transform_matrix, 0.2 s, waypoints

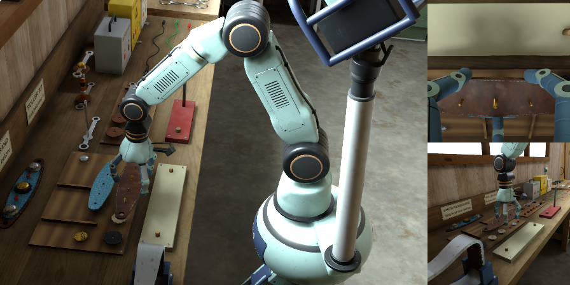R 406 -89 92, 0 0 -100, 64 77 0, 87, tips 0 -50 147, 41 24 147, -49 27 147. Base. Camera 379 1095 1090, -12 -80 -59, -99 9 8
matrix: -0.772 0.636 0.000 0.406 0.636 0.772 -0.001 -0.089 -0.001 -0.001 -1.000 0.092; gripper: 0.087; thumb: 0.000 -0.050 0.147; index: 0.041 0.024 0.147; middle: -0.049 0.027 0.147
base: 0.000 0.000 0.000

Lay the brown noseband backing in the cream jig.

matrix: -0.772 0.636 -0.006 0.368 0.636 0.772 -0.001 -0.089 0.003 -0.005 -1.000 0.090; gripper: 0.072; thumb: -0.001 -0.044 0.147; index: 0.025 0.023 0.145; middle: -0.028 0.018 0.145
